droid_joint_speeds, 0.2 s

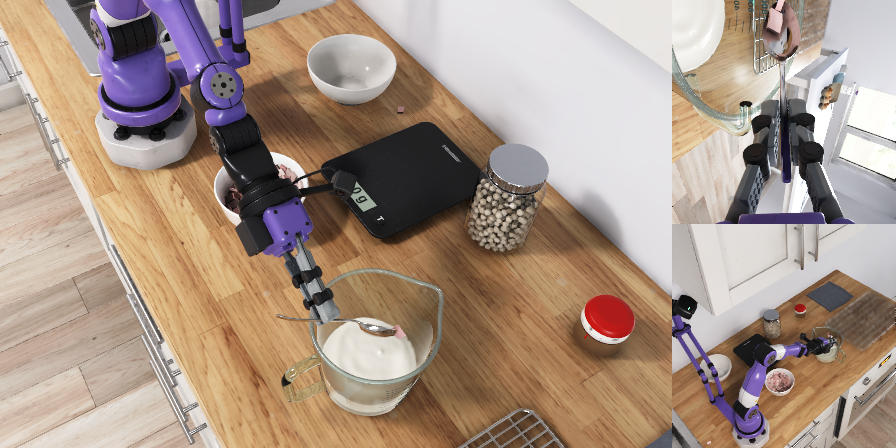R joints -3 24 109 1 -14 84, 499 16 159, 88 1 -48, 47 13 87, 6. Camera 813 -199 770, -51 37 -78, 53 85 5

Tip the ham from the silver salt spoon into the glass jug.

[-0.27, 0.13, 0.11, 0.51, -0.52, -0.94, 1.00]
